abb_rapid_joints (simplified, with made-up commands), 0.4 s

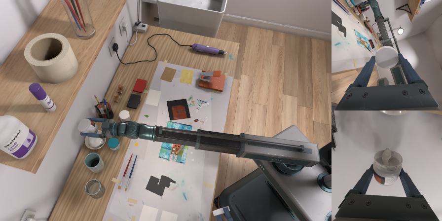R joints 38 170 170 1 -8 -1, 817 -776 181, 78 -61 -14, 62 79 0, 66. L joints -9 59 43 90 -96 165, 486 -140 216, -26 -97 0, -25 7 97, 65. Torso joints 487. Camera 741 -158 1252, -25 -41 -88, -87 50 1
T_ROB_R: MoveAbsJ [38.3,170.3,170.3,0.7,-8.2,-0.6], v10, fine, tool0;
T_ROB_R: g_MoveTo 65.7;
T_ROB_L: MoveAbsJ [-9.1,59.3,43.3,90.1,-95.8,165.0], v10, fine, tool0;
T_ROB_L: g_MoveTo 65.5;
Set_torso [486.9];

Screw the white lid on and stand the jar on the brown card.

T_ROB_R: MoveAbsJ [38.3,170.7,170.7,1.8,-8.8,-1.4], v20, fine, tool0;
T_ROB_R: g_MoveTo 56.2;
T_ROB_L: g_MoveTo 55.6;
